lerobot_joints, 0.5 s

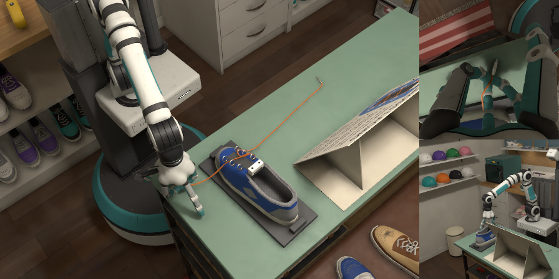R joints 18 7 107 0 66 -122, 507 -145 23, 0 -1 -100, -24 97 -1, 0, tips 0 -7 135, 94 -30 143, 6 4 137, -5 3 137, -96 -31 142. Torso joints 450. Base. Camera 1087 -420 1114, -48 33 -81, 66 75 -8
{"j1.pos": 17.9, "j2.pos": 7.3, "j3.pos": 106.6, "j4.pos": -0.4, "j5.pos": 66.1, "j6.pos": -121.8, "grip.pos": 0, "thumb_x.pos": 0.0, "thumb_y.pos": -6.7, "thumb_z.pos": 134.9, "index_x.pos": 94.0, "index_y.pos": -30.2, "index_z.pos": 142.9, "middle_x.pos": 6.5, "middle_y.pos": 3.9, "middle_z.pos": 137.4, "ring_x.pos": -5.2, "ring_y.pos": 3.3, "ring_z.pos": 136.9, "little_x.pos": -95.8, "little_y.pos": -31.1, "little_z.pos": 141.9, "t1.pos": 450.2, "forward.pos": 0.0, "left.pos": 0.0, "turn_left.pos": 0.0}

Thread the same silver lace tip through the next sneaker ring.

{"j1.pos": 16.3, "j2.pos": 11.8, "j3.pos": 102.9, "j4.pos": -0.4, "j5.pos": 65.2, "j6.pos": -120.1, "grip.pos": 0, "thumb_x.pos": 0.0, "thumb_y.pos": -1.2, "thumb_z.pos": 130.2, "index_x.pos": 93.9, "index_y.pos": -30.1, "index_z.pos": 142.9, "middle_x.pos": -0.4, "middle_y.pos": -1.2, "middle_z.pos": 132.1, "ring_x.pos": 1.6, "ring_y.pos": -1.8, "ring_z.pos": 131.8, "little_x.pos": -93.5, "little_y.pos": -30.3, "little_z.pos": 143.4, "t1.pos": 450.2, "forward.pos": 0.0, "left.pos": 0.1, "turn_left.pos": 0.0}
